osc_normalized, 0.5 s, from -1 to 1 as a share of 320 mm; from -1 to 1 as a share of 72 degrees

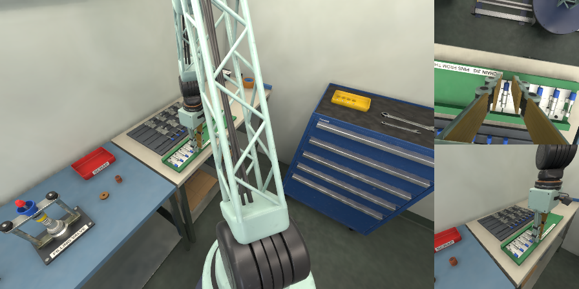R 514 -361 43, 0 0 -100, -3 100 0, 24. Camera 27 143 726, 42 -58 -70, -81 -58 0

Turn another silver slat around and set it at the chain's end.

[0.149, -0.004, 0.089, -0.002, -0.003, -0.266, 0.38]
